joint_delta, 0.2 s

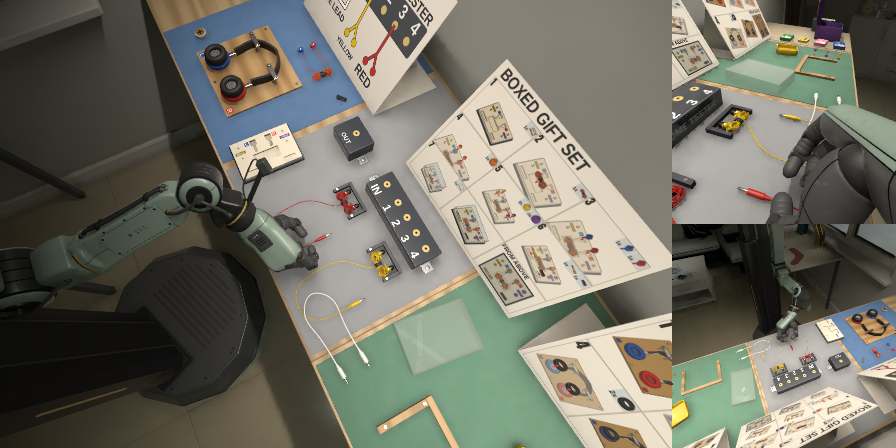R joints 20 -8 109 -39 -76 102, 459 -273 812, 46 -18 -87, -36 -93 0, 9, tips 22 36 128, 24 76 130, 8 53 89, -14 48 80. Torso joints 667. Camera 367 -433 1532, 22 19 -96, 67 -75 0

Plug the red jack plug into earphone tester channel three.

R501515474498509507499t500500500i500500500m500500500r500500500
